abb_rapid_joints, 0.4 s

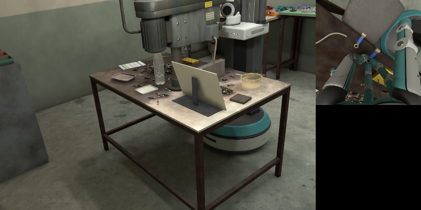R joints 72 40 118 1 22 -147, 199 -423 41, 1 0 -100, 28 96 0, 7, tips 0 -11 146, 100 -32 140, 7 9 146, -6 9 146, -95 -31 143. Torso joints 659. Base. Camera 1808 1488 728, -51 -75 -42, -80 60 -9
MoveAbsJ [72.1,39.9,118.1,1.5,21.9,-147.1], vmax, fine, tool0;
g_MoveTo 6.6;
Set_thumb [0.0,-11.1,146.1];
Set_index [99.8,-32.4,140.1];
Set_middle [6.7,9.4,146.0];
Set_ring [-6.4,9.2,146.2];
Set_little [-95.5,-30.9,142.9];
Set_torso [659.4];
Set_base [0.0,0.0,0.0];

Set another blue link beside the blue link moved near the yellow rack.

MoveAbsJ [72.2,40.0,118.1,0.9,21.9,-146.8], vmax, fine, tool0;
g_MoveTo 0.0;
Set_thumb [0.0,-1.0,140.1];
Set_index [99.6,-32.3,140.5];
Set_middle [1.2,1.8,141.0];
Set_ring [-1.1,1.7,141.0];
Set_little [-100.0,-32.3,139.6];
Set_base [-0.2,0.1,0.0];
